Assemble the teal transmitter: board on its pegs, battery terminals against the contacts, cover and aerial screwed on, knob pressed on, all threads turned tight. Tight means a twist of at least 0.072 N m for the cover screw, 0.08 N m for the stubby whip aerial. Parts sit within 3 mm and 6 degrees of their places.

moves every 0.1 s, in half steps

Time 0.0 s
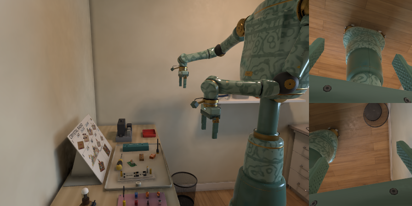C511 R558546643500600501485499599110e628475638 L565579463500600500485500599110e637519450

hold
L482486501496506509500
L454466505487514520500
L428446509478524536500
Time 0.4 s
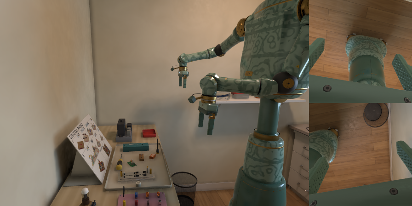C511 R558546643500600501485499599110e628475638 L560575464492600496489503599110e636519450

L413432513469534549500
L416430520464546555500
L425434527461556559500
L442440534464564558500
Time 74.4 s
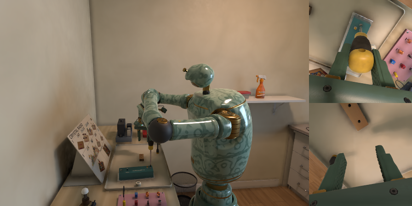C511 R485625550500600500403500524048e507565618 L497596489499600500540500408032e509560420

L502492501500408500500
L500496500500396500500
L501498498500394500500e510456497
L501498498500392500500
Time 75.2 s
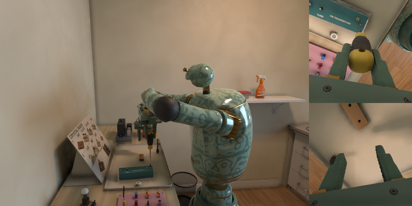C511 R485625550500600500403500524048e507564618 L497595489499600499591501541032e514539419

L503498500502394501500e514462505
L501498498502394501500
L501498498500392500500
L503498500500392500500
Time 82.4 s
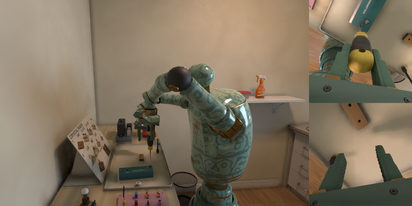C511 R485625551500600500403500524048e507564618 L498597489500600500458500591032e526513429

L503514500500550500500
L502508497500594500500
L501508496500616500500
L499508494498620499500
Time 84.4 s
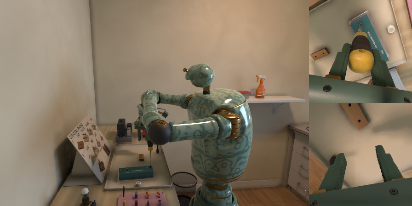C511 R485625551500600500403500524048e507565618 L497597489500600499437499422032e509562422

L502506501500622500500e500510500
L502506501500614500500e500512500
L502506501500572500500
hold
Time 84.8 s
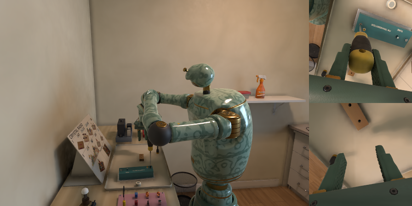C511 R485625551500600500403500524048e507565618 L497597490500600499403500476032e508564422

hold
hold
L500498500502488501500
L498490499502468501500
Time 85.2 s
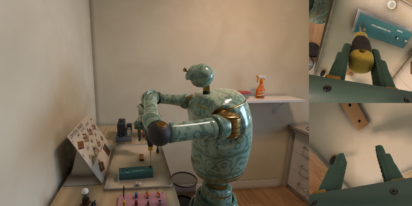C511 R485625550500600500403500524048e507565618 L497597490500600500405500470032e508563422

L498488499500434500500
L500492497500402500500
L500496497499388502500
L500498497500384503500
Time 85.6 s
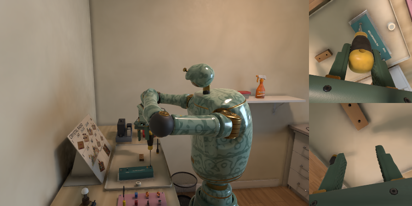C511 R485625550500600500403500524048e507564618 L497596489500600499440499420032e510554420

L500498497502384501500
L500498497500384500500
L500498497500384500500
L502498497500386500500
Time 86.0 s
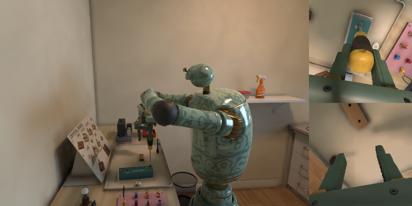C511 R485625551500600500403500524048e507565618 L496596489499600500533500406032e513543419

L502498497500386500500
L504498498500384500500
L504498498500384500500
L504498498502384501500
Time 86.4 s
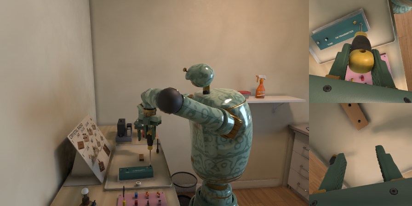C511 R485625551500600500403500524048e507565618 L497596488500600500594500465032e517532420

L504498498500384500500
L506498499500386500500
L504498501500386500500
L504498501500384500500
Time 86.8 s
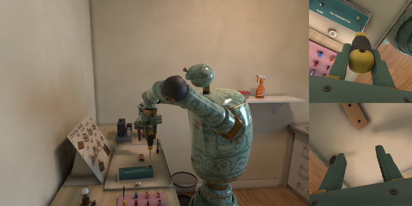C511 R485625550500600500403500524048e507565618 L497596488500600500587500549032e522521423

L504496501500384500500
L503498502500384500500e521462526
L502498504500384500500e509482514
L502498504499384502500e502496504
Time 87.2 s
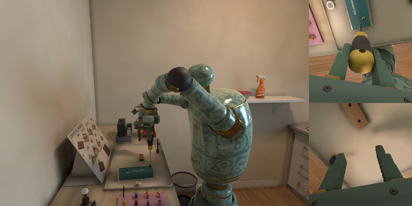C511 R485625551500600500403500524048e507564618 L498596489500600500529500596032e526514428

L503498502502384501500e502498501
L502500501502392501500e498502499
L502498501500432500500
Le497504500
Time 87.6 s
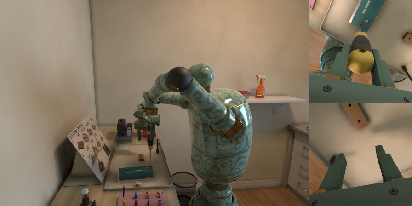C511 R485625550500600500403500524048e507564618 L498595489500600500457500590032e526514428

hold
L500500500
hold
L503500500
L504504501
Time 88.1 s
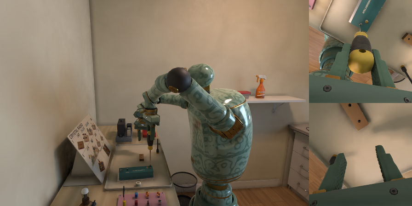C511 R485625550500600500403500524048e507565618 L498596489500600500457500590032e525514428

L503510500
L501514498500508500500
L501510498500548500500
L502508497500594500500
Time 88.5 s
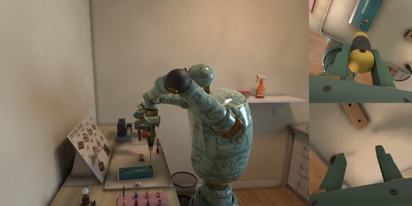C511 R485625551500600500403500524048e507565618 L498597489499600500471500596032e524516427

L501508496500616500500
L499508494501620498500
L499508494500620500500
L498508496500620500500
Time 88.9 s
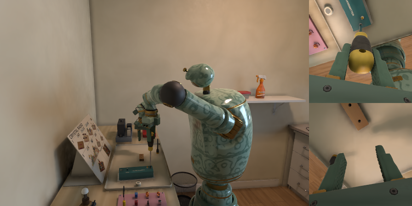C511 R485625551500600500403500524048e507565618 L498597488499600500545500589032e519527420

L495508496498622499500
L495508496498622499500
L497508498500620500500
L496508499500620500500
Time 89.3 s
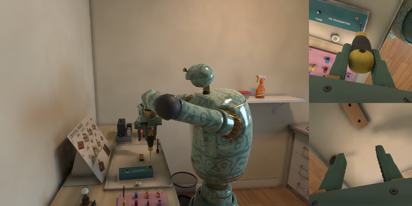C511 R485625551500600500403500524048e507565618 L497597488500600499600500509032e515538418

L494508501500620500500
L496508502500622500500
L498508503502622501500
L498508503503620500500e487562500
